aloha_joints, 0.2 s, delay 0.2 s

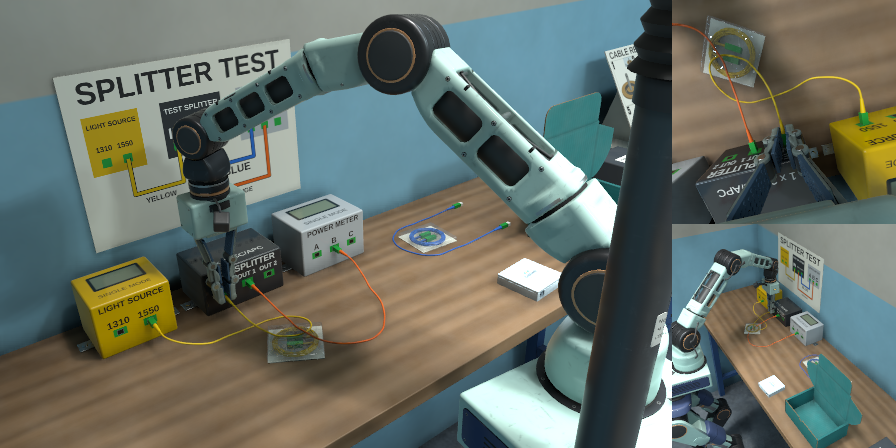R joints -25 45 11 74 -8 62 29, 544 316 56, 0 1 -100, -13 99 1, 8. Torso joints 314. Base. Camera -343 555 617, 79 -41 -45, -48 -88 -4
[-0.440, 0.785, 0.183, 1.285, -0.141, 1.080, 0.505, 0.06, 0.314, 0.000, 0.000, 0.000]

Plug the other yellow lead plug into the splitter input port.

[-0.441, 0.779, 0.183, 1.294, -0.141, 1.076, 0.508, 0.20, 0.314, 0.000, 0.000, 0.000]
